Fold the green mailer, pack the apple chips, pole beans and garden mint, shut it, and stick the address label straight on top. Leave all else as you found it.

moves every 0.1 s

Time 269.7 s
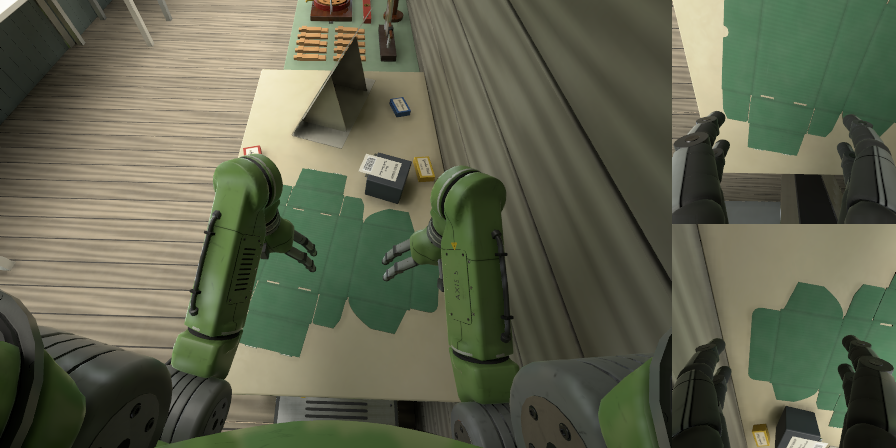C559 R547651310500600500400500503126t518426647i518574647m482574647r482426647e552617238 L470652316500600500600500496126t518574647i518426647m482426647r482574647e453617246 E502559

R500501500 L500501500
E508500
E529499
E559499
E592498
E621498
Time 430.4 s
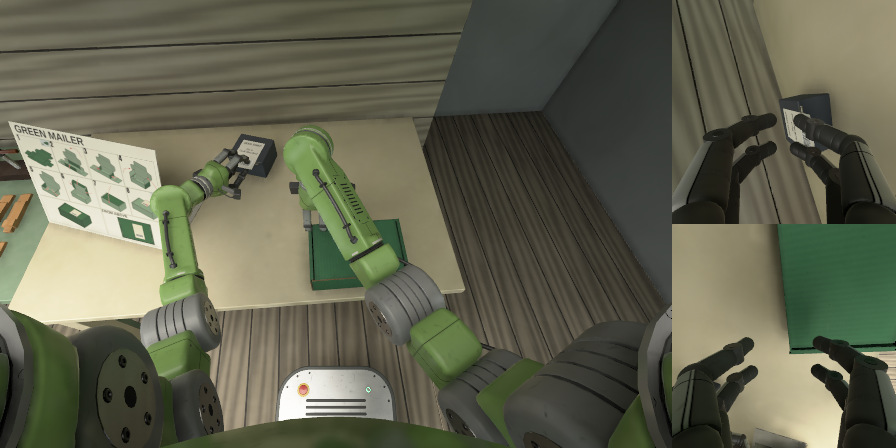C559 R490666355500599514499514401065t519459646i518540646m482540646r482460647e528622282 L431669397535537586475592470021t518519646i518482645m482482646r482517646e439633274 E500559

L468505500510479481500m500494502r500507502
L480504500507486488500
L492502499503494495500
L500500499
hold
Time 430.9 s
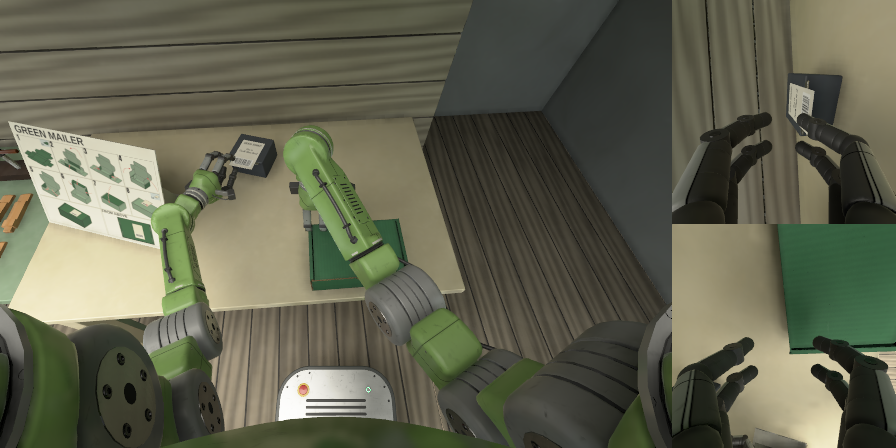C559 R490666355500599514499514401065t519459646i518540646m482540646r482460647e528622282 L423670398525526593494597475027t518521647i518478647m482478647r482522647e439636271 E500559

hold
hold
L501500499
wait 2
L503516502
L505530505
L505532509
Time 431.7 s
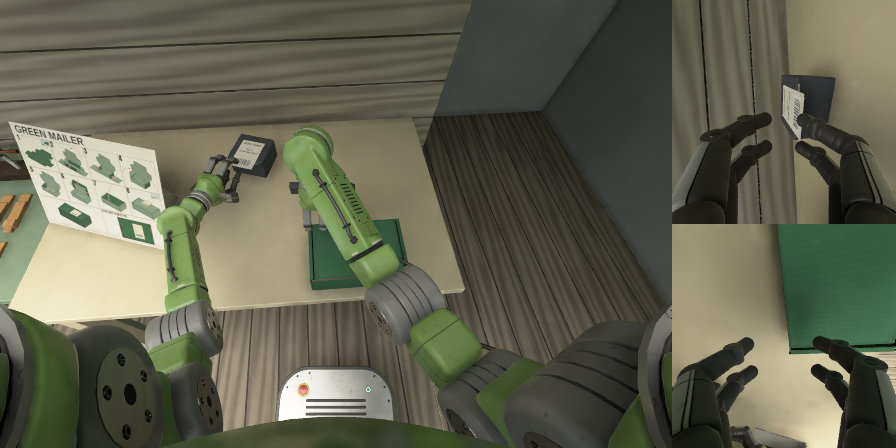C559 R489666355500599514499514401065t519459646i518540646m482540646r482460647e528622282 L424676399525526593493597475027t518522647i518478647m482478647r482522647e439638273 E500559

L505525512
L506516513
L506507513
L505502514
L504501513t500496500i500503500m500503500r500497500
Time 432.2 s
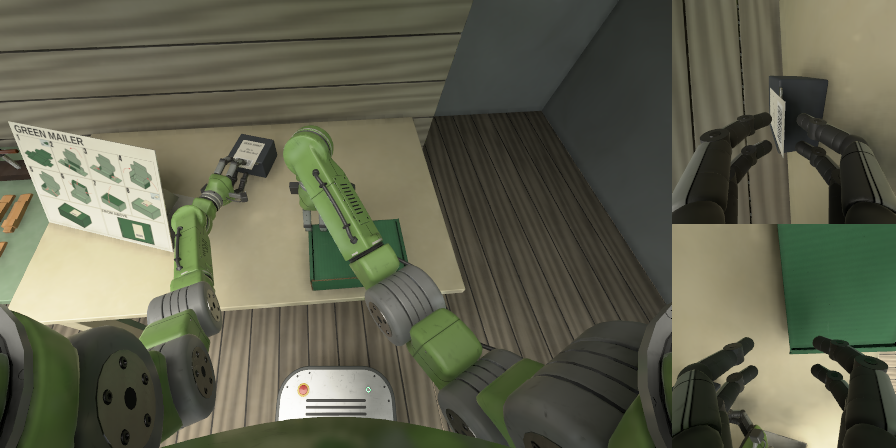C559 R490666355500599514499514401065t519459646i518540646m482540646r482460647e528622281 L427684406525525594493597476027t518522647i518478647m482478647r482522647e437637282 E500559

L503501508t500494500i500505500m500505500r500495500
L501501503t500494500i500505500m500505500r500495500
Lt500494500i500505500m500505500r500495500
Lt500494500i500505500m500505500r500495500
Lt500494500i500505500m500505500r500495500
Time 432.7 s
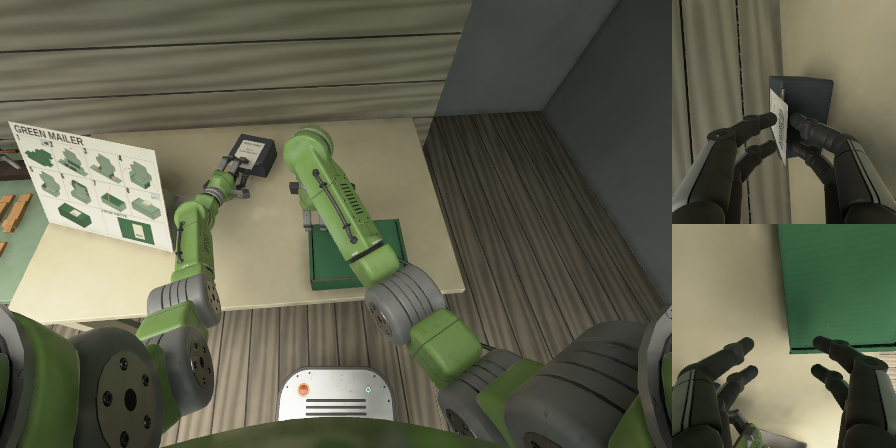C559 R490666355500599514499514401065t519459646i518540646m482540646r482460647e528622281 L428684409525526593493597475012t518512647i518485647m482485647r482515647e437636284 E500559

L500500499500501500500t500494500i500505500m500505500r500494500
Lt500494500i500505500m500505500r500494500
Li500505500m500506500r500494500
Li500506500m500506500r500494500
Lt500497499i500503499m500503499r500497499
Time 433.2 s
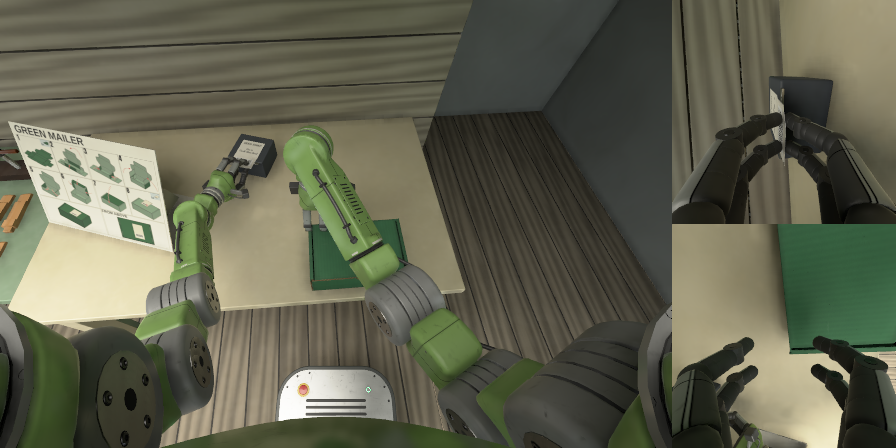C559 R490666355500599514499514401065t519459646i518540646m482540646r482460647e528622281 L427684408526526593493597475000t518506648i518491647m482492648r482507647e437636284 E500559

Lt500492496i500509496m500508496r500492496
L501501499t500488493i500514492m500514492r500487492
Lt500487493i500516491m500517491r500485492
L501500498
L500493495m500516492r500487493
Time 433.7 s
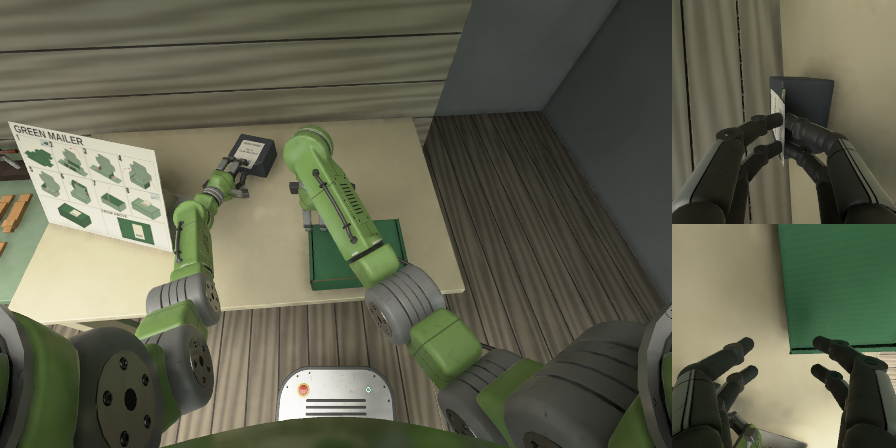C559 R490666355500599514499514401065t519459646i518540646m482540646r482460647e528622281 L427683409525525593493597476000t518504646i518492646m482493646r482505646e437635284 E500559

L499485492
L499479491t500489495
L499479491
L499478494
L499479495
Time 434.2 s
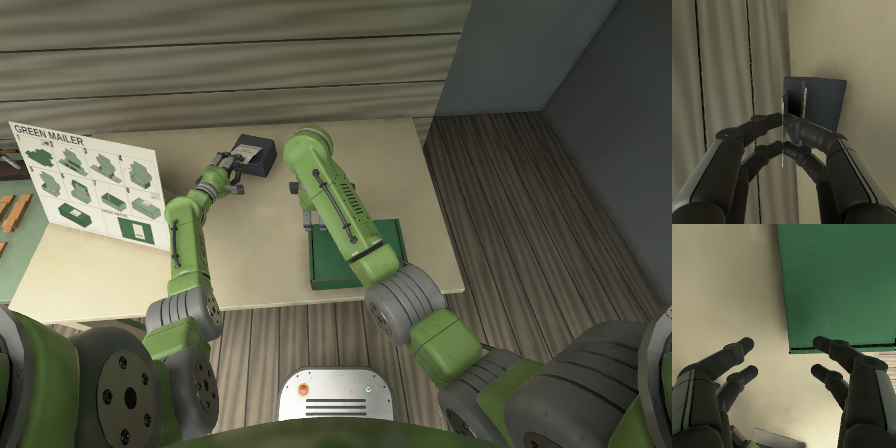C559 R489666355500599514499514401065t519459646i518540646m482540646r482460647e528622282 L427674405525526593493597475000t518503646i518492646m482493646r482505645e438636278 E500559

Re500501500 L500479495e502493493
L500480495
L500487497
hold
hold
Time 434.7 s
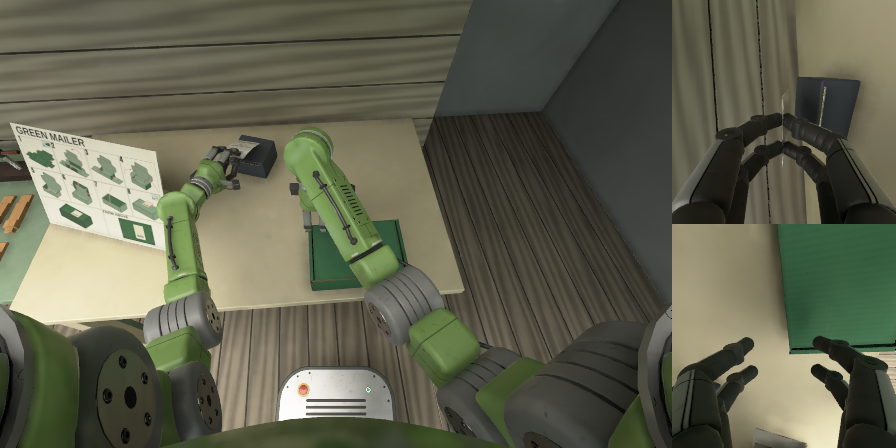C559 R490667355500599514499514401065t519459646i518540646m482540646r482460647e528623282 L426667404525526593493597475000t518503646i518492646m482493646r482505645e439635276 E500559

hold
hold
B493499502
B480497505
B465495508
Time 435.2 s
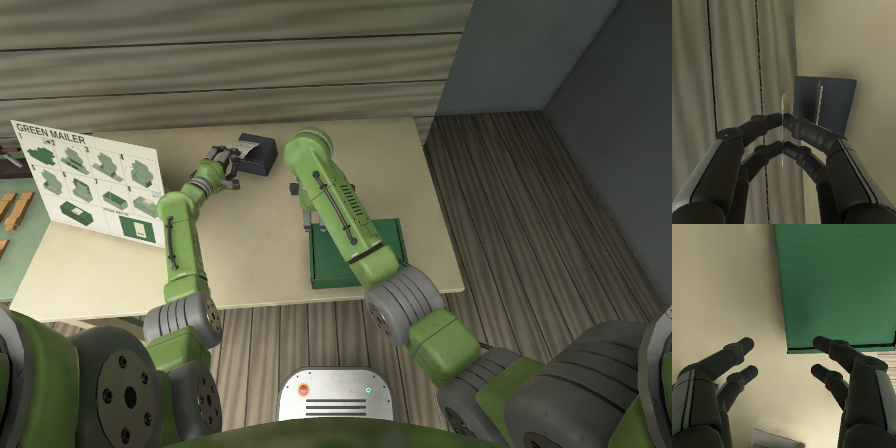C560 R490668353500599513499513401065t519459646i518540646m482540646r482460647e529623279 L426668402525526593493596475000t518503646i518492646m482493646r482505645e439634273 E500559

B453493511
B444492513
B439491514
B439491514
B443491514
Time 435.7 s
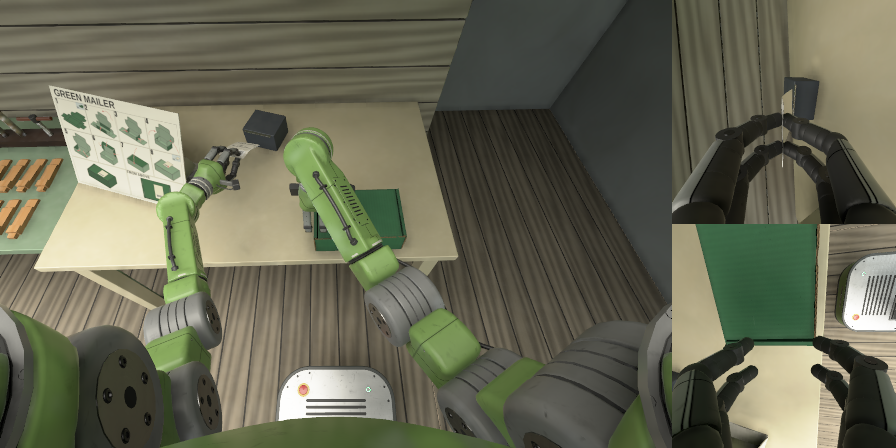C559 R489667355500599514499514401065t519459646i518540646m482540646r482460647e528624283 L426667404525525593493597475000t518503646i518492646m482493646r482505645e439635276 E500559

B451493512
B461494509
B474496506
hold
hold
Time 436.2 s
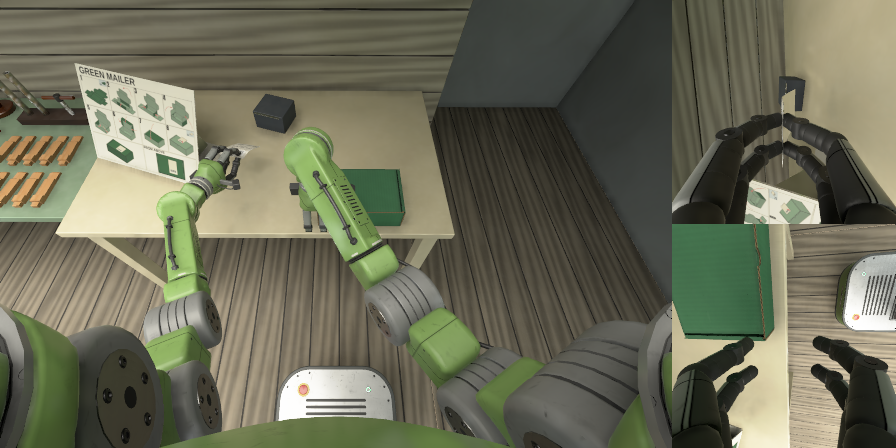C559 R489667356500599515499515401065t519459646i518540646m482540646r482460647e528624284 L426666405525525593493597476000t518503646i518492646m482493646r482505645e439635278 E500559

Li500517492r500488495
hold
hold
hold
hold
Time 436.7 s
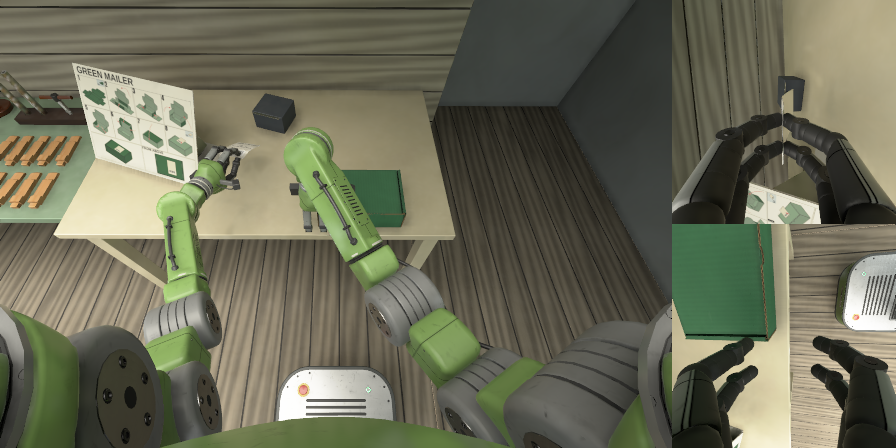C559 R490667355500599514499514401065t519459646i518540646m482540646r482460647e528623282 L426667404525526593493597475000t518503646i518492646m482493646r482505646e439635276 E500559

hold
hold
hold
hold
R521495512503500503500t500505500i500495500m500495500r500505500 L527500500500498500500
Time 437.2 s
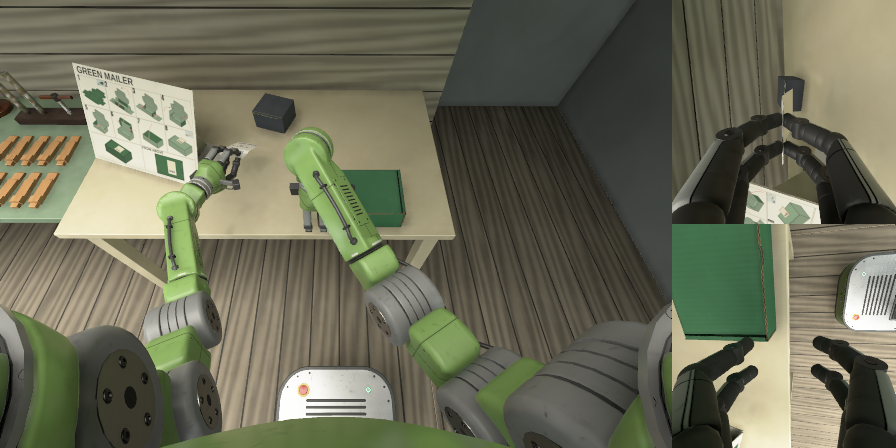C559 R490667355500599514499514401065t519459646i518540646m482540646r482460647e528623281 L426667404525526593493597475000t518503646i518492646m482493646r482505646e439635275 E500559

R542490526505501506500i500492500m500493500r500507500 L553501502499496500500
R554489532505501508500t500502500i500498500m500498500r500502500 L567501502499495501500
R554489532506501508500t500504500i500495500m500495500r500505500 L567500502500495501500
R552489532506501508500t500501500i500501500m500500501r500500499 L566501502500496500500
R549488532506500507500m500501500r500499500 L562502502499496499500
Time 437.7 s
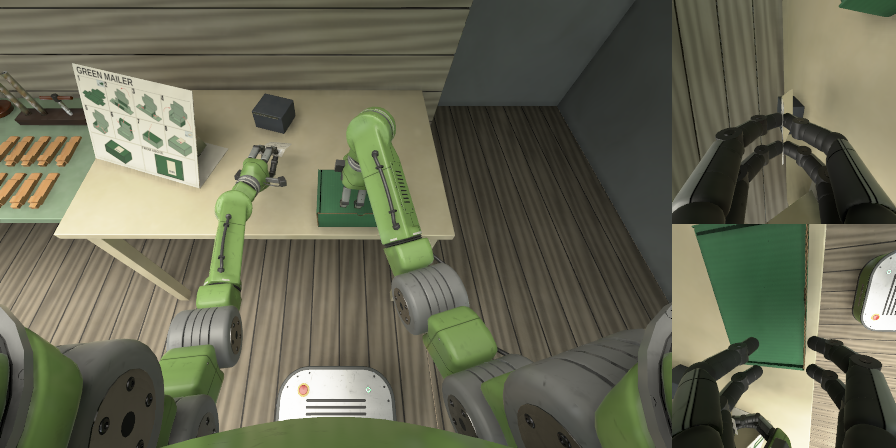C559 R513662371487597523495522403053t519465646i518534646m482534647r482466647e540625285 L457668405518527595495596473000t518503646i518492646m482493646r482505646e450633271 E500559

R545489530506500507500m500501500r500498500 L557502499499496500500
R542491526506501506500 L553501495499497500500
R538492523505501505500e511500505 L548500491500497500500e518460512
R534492521504501505500e509500506 L540500485500497500500e516477502
R531493519504501505500 L533503482499497500500e512492494
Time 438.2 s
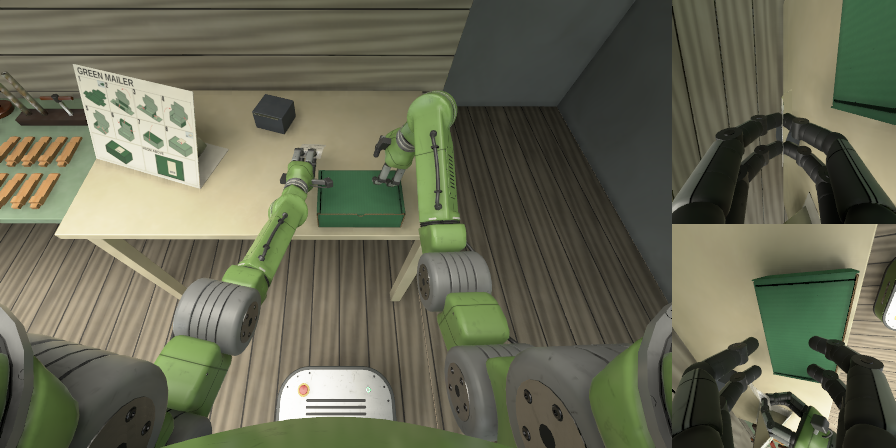C559 R535657385477592531492530405055t519465646i518536646m482535647r482464646e550624292 L483668402512528595497596472000t518503646i518492646m482493646r482505646e459617275 E500559

R527494517503501504500 L533504479499498500500e511499489
R517495510502500502500 L540502474499497500500e513501486
R506498503 L548502468499496500500e514504484
R500501499501500500500e500500500 L553502464499496501500e515510484
Re499498497 L554502463499496501500e515515485
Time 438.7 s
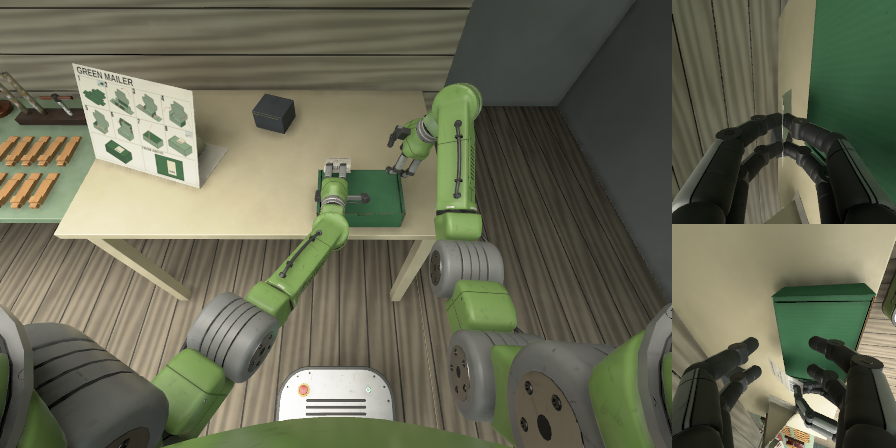C559 R542655390473590534490532406055t519465646i518536646m482535647r482464646e554621295 L506669388506530595498596471000t518503646i518492646m482493646r482505646e466618268 E500559

Re500496498 L553503463499496500500e517513489
R500500499e500497500 L549503466499496500500e520506495
L531502479
L512500492
hold
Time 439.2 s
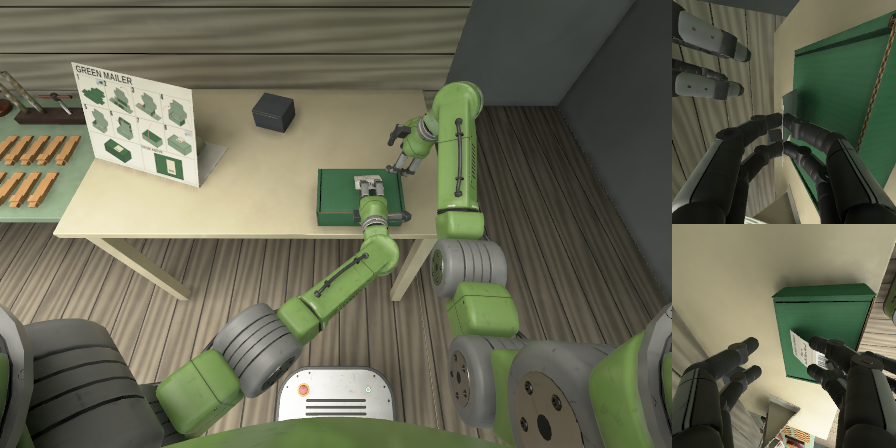C559 R542654390474590534490533406055t519465646i518536646m482535647r482464646e554619295 L525668375500531595499595469000t518503646i518492646m482493646r482505646e473620265 E500559

hold
hold
hold
R499500498 L498501500
hold
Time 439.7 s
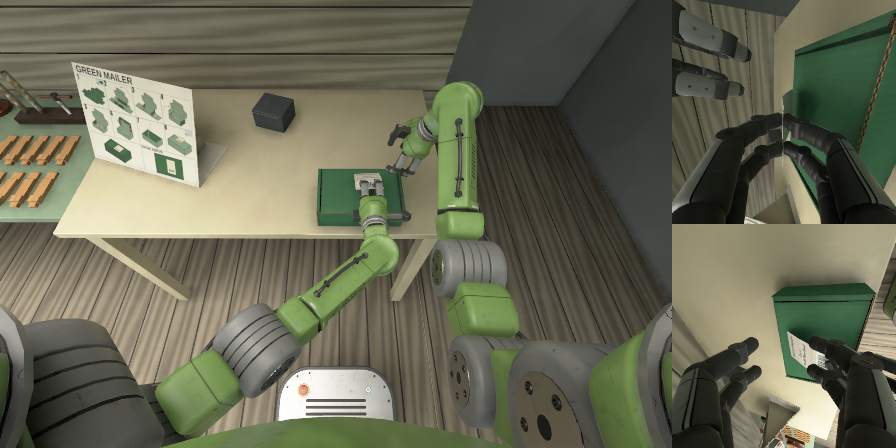C559 R542654390474590534490533406055t519465646i518536646m482535647r482464646e554620295 L525669375501531595499595469000t518503646i518492646m482493646r482505646e473620265 E500559

hold
L499500499
hold
R500500499
R492505503500500496500 L500503499
R479515511500500490500 L500508499
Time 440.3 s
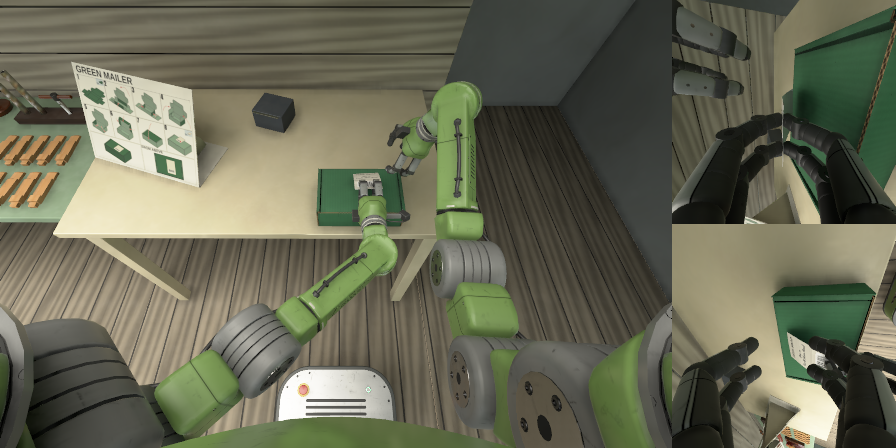C559 R541654391475591534491533406055t519465646i518536646m482535647r482464646e553620295 L524669375501531595499595469000t518503646i518492646m482493646r482505646e473620265 E500559

R468524518500500486500 L499512499
R464526520500500485500 L499514499
R468527518501501486500 L499511499
R475530513501501489500
R484530507501500493500
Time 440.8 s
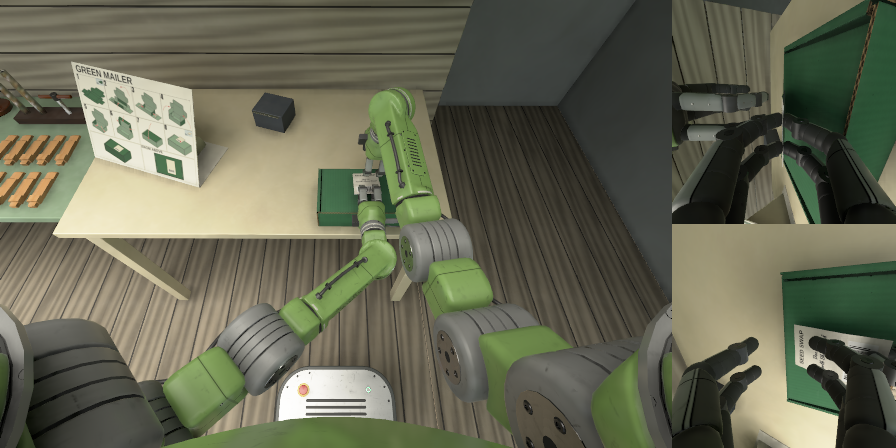C559 R527668400497594533498533406055t519464646i518536646m482535647r482464646e541617303 L524674375501531595500595469000t518503646i518492646m482493646r482505646e474622266 E500559

R493526503501500496500
R498522500
R500518499
R500513499
hold
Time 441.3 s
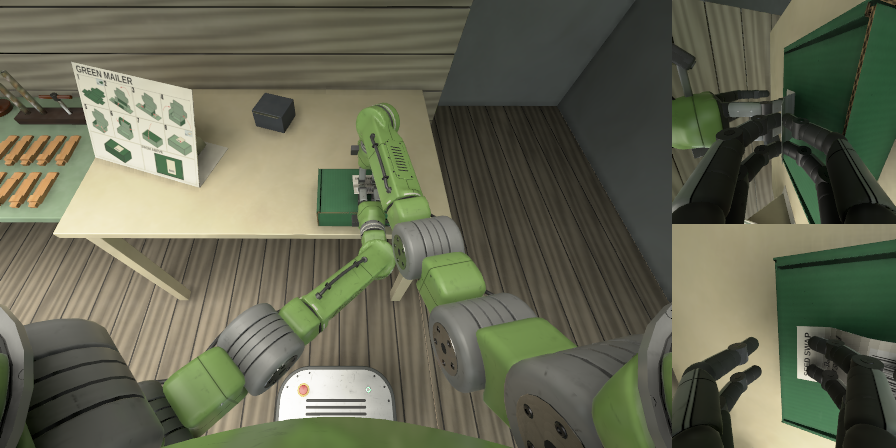C559 R525677401500594534500534406054t519464646i518535646m482534646r482464646e539618305 L524674375501531595499595469000t518504646i518492646m482493646r482505646e474623266 E500559

Lt500495497i500509496m500508496r500494497
Ri500502502m500503501 Lt500499500i500499500m500501500r500499500
Lt500501500m500499500r500501500
Rm500504501 Lt500501500i500498500m500499500r500502500
Ri500503502 Lt500502500i500498500m500498500r500503500
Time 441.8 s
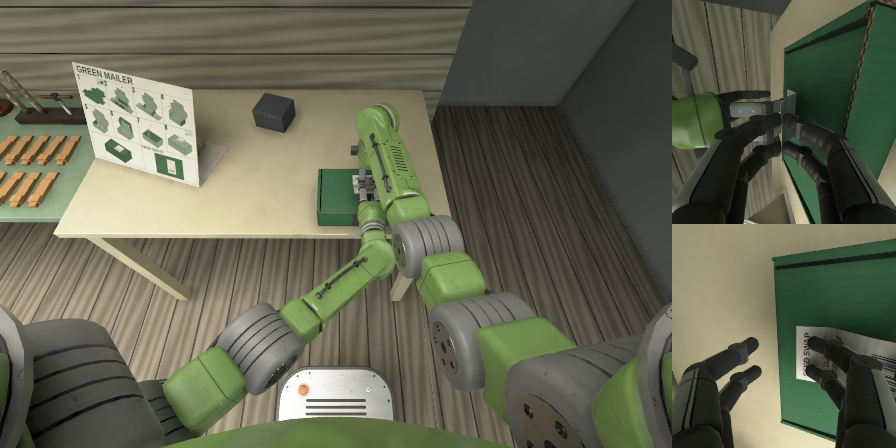C559 R525677401501594534500534406053t519464646i518534646m482533646r482464646e539618305 L524674375501531595499595469000t518505647i518491646m482491646r482506646e474623266 E500559

Rm500505501 Lt500503500i500497500m500497500r500503500
Lt500511500i500492500m500492500r500510500
Ri500504502m500505501 Lt500512499i500494500m500494500r500511500
Rm500506501 Lt500511499i500497500r500511500
Lr500508501
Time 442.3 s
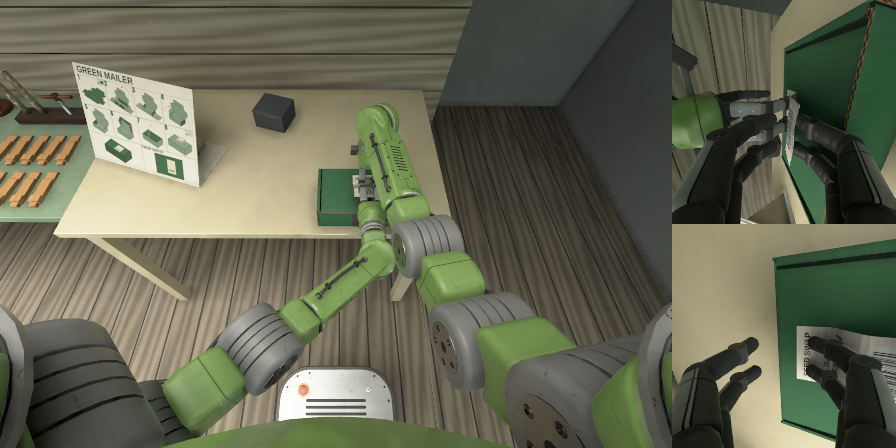C559 R525677402501594534499534406054t519464646i518534646m482534646r482464646e539618305 L524674375501531595500595469019t518518646i518484646m482485646r482517645e474623266 E500559

Rm500506501 L500502496i500501500m500502500r500503501
Ri500504501m500506501 L500502489t500494499i500508497m500508497r500492498
L500501483t500488497i500514494m500514494r500484495
Ri500504501m500506501 L501500480t500487496i500514494m500514494r500483494
Rm500507501 L490500484i500510496
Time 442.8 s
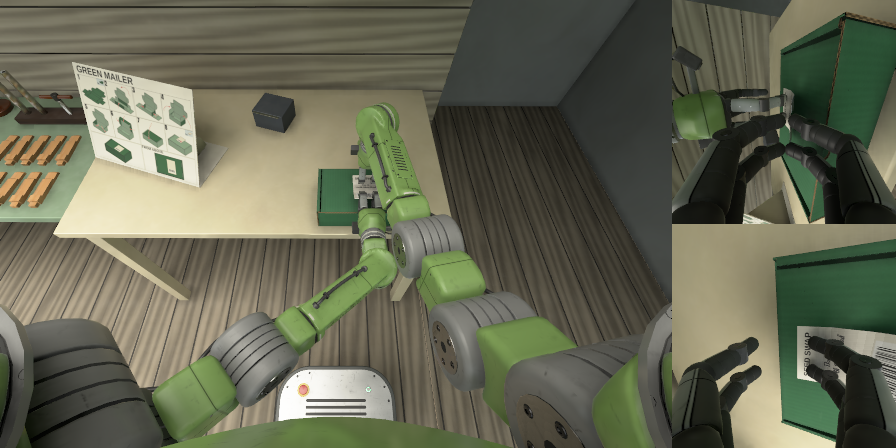C559 R525677402501594534500534406054t519464646i518535647m482534646r482464646e539618305 L524674369501531595500595469000t518510643i518496642m482495642r482508642e472623262 E500559

Ri500505501 L471499491t500506503i500488505m500489504r500508504
R500509500 L457498498
R500508504 L452498503
R500508507 L452498505t500502501
R501508509 L453499507
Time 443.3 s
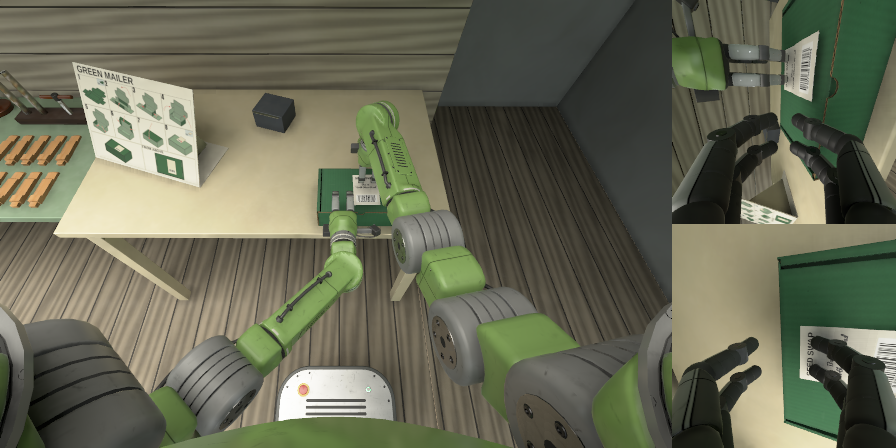C559 R525677404501594533500533406058t519464646i518539647m482539646r482464646e539616308 L504672368501531595500595469015t518516646i518485646m482485646r482515646e460621254 E500559

R501509503i500501501e500498503 L463493507t500506500i500494500m500493500r500506500e485500485
R501509490i500499501m500500501e502514486 L480483506t500511500i500488500m500488500r500512500e490499489
R501509479m500498501e503524476 L492476504t500516500i500484500m500484500r500516500e494495492
R500508474i500501501e503526473 L496474502t500516500i500483500m500483500r500517500e496493494
R500507472i500504501m500504502 L496473500t500511500r500512500e496495493
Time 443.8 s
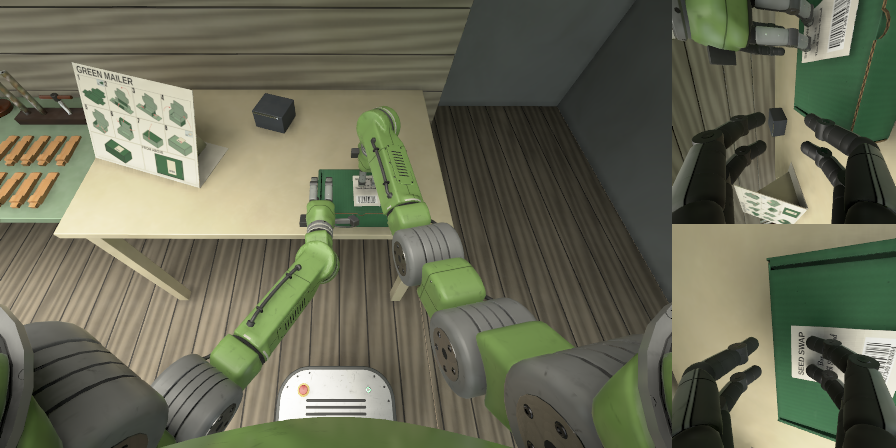C559 R525678398500594534499534406052t519464646i518532647m482534646r482464646e540622301 L493664369501531595500595469048t518533647i518469647m482469646r482531647e454620247 E500559

R501507473i500506501 L494474500m500493500
R501506474m500507501 L493473500e496494493
R500507473i500508500m500508501 L492474500
R500506473m500508501 L494480500e497497494
R501506474i500508500m500509501 L497491499
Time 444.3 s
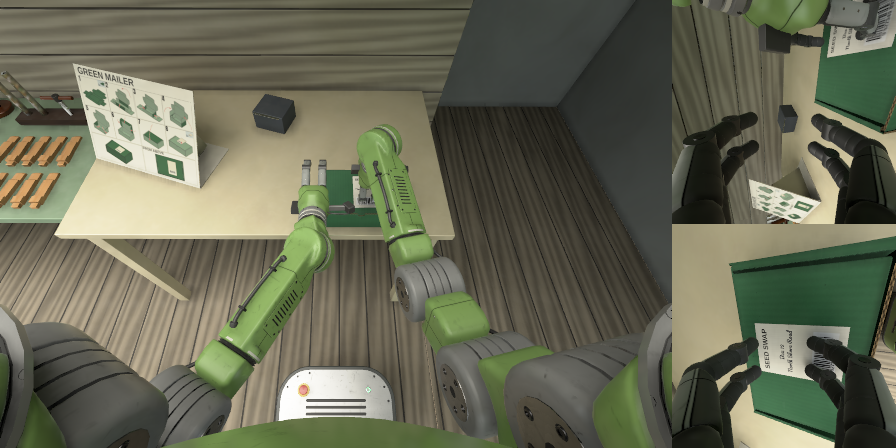C559 R525678385500594535499535406053t519464646i518534647m482533647r482464646e541630289 L490651370501531595500595469060t518538646i518462646m482462646r482537646e452617244 E500559

R505492481499500502500t500495500i500512500m500514500r500495500
R512468492499500505500t500493500i500516500m500519500r500493500
R523450504500500510500i500508500m500510499 L501501500
R535448511500500515500i500499500m500500499
R542452513500500519500m500495499
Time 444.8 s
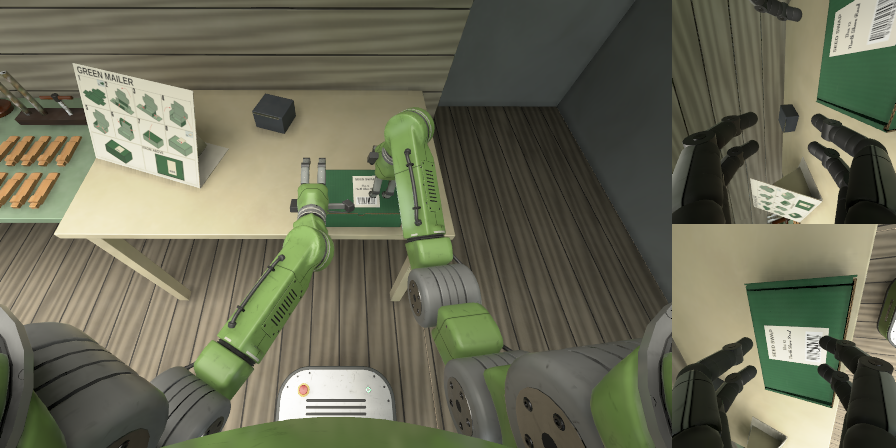C559 R533662383488593534495534406073t519458646i518547647m482548647r482458647e547627288 L490650370501531595500595469060t518538646i518462646m482462646r482538646e452617244 E500559

R545453514500500520500i500496500m500495500
R536464511500499516500
R518482505
R504496500
hold
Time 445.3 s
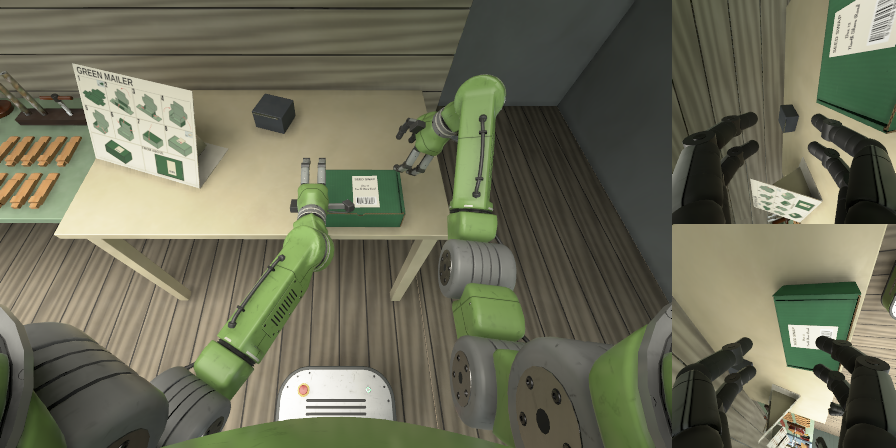C559 R546647387468588534488532406070t519458646i518543647m482543647r482458646e557619294 L489650370500531595499595469060t518538646i518462646m482462646r482538646e452617244 E500559

hold
hold
hold
hold
L500501499
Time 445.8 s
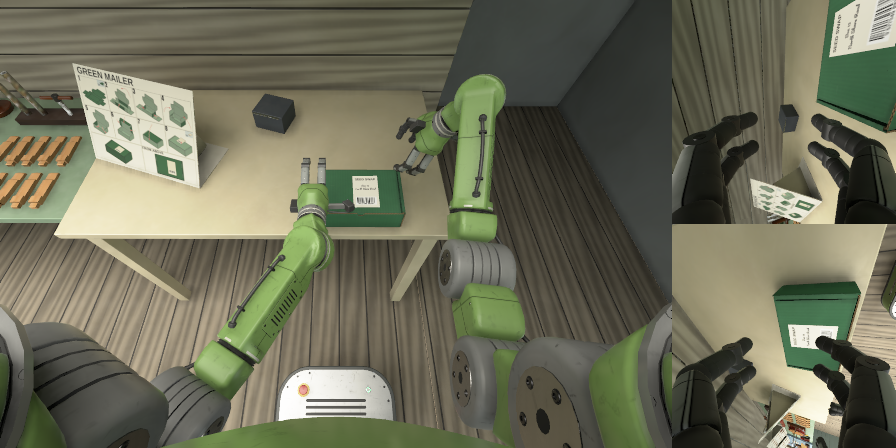C559 R546647387468588534488532406070t519458646i518543647m482543647r482458646e557619294 L489650370500531595499595469060t518538646i518462646m482462646r482538646e452617244 E500559

hold
hold
hold
hold
hold
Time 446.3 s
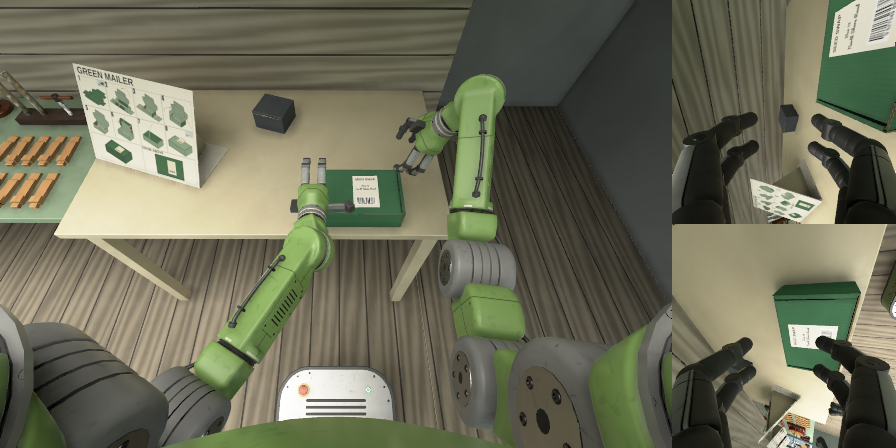C559 R546647387468588534488532406070t519458646i518543647m482543647r482458646e557619294 L490650370500531595499595469060t518538646i518462646m482462646r482538646e452617244 E500559

hold
hold
hold
hold
hold
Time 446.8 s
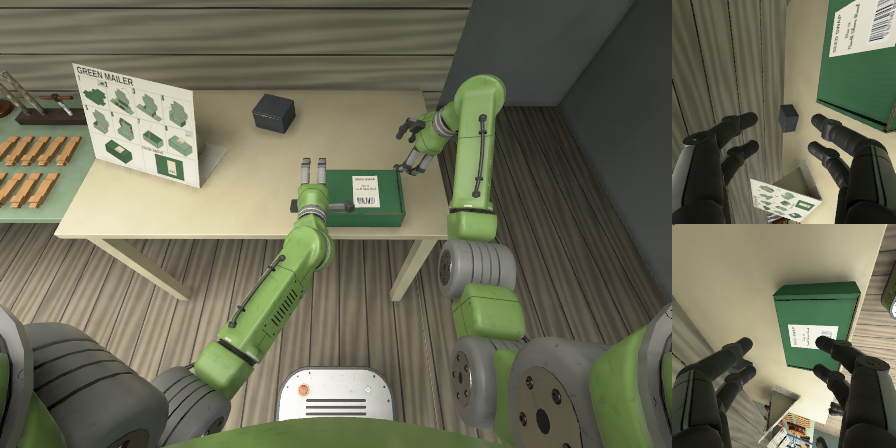C559 R546647387468588534488532406070t519458646i518543647m482543647r482458646e557619294 L490650370500531595499595469060t518538646i518462646m482462646r482538646e452617244 E500559

done
